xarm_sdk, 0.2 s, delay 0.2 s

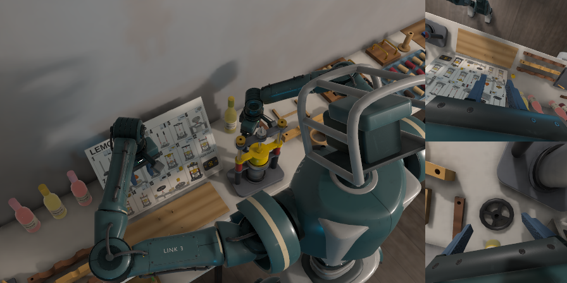R 516 -104 55, 0 -1 -100, -55 84 0, 106. L 399 361 332, 0 0 -100, -9 100 0, 42. Base. Camera -216 492 1321, 50 -29 -81, -52 -86 -1
right.set_servo_cartesian([516.3, -104.0, 55.2, -179.9, -0.4, -146.8])
right.set_gripper_position(822)
left.set_servo_cartesian([399.4, 361.1, 331.5, -180.0, -0.2, -174.8])
left.set_gripper_position(326)
base.move(0.0, 0.0, 0.0)

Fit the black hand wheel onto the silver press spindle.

right.set_servo_cartesian([516.0, -103.1, 33.2, -179.9, -0.4, -146.8])
base.move(0.1, -0.2, 0.0)
